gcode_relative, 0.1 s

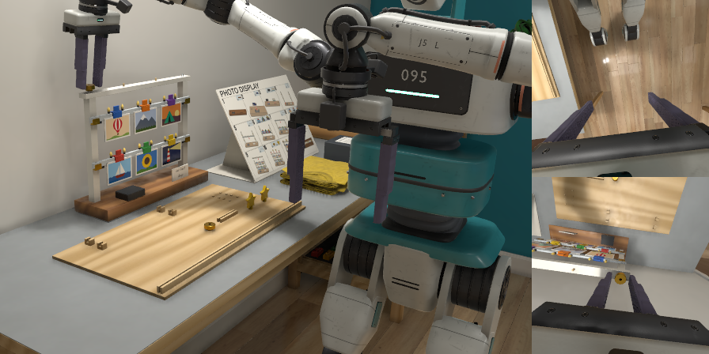R 238 -752 336, 1 -15 -99, 100 0 0, 40. L 440 -5 262, 0 0 -100, 0 100 0, 128. Base. Camera 1202 332 574, -81 -49 -31, -53 85 3

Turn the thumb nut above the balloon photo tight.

T1 G91 G1 X-0.2 Y0.7 Z6.2 A1.0 B0.4 C2.4 S47.6
